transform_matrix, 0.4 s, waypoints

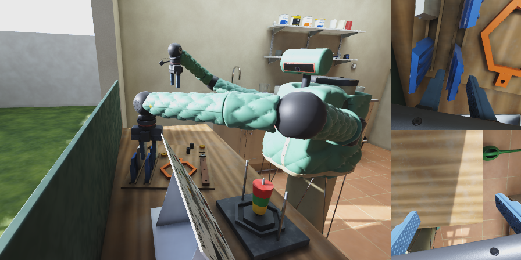R 568 -558 1174, 0 0 -100, 0 -100 0, 110. L 859 18 973, 0 0 -100, -93 36 0, 32. Camera 991 786 1344, -37 -87 -32, -92 38 3
right matrix: 1.000 -0.001 -0.002 0.568 -0.001 -1.000 0.000 -0.558 -0.002 0.000 -1.000 1.174; gripper: 0.110
left matrix: -0.363 -0.932 0.001 0.859 -0.932 0.363 -0.004 0.018 0.003 -0.002 -1.000 0.973; gripper: 0.032

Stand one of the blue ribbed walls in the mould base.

right matrix: 1.000 -0.001 -0.001 0.568 -0.001 -1.000 -0.001 -0.558 -0.001 0.001 -1.000 1.174
left matrix: -0.364 -0.932 0.001 0.858 -0.932 0.364 -0.004 0.018 0.003 -0.003 -1.000 0.973; gripper: 0.000
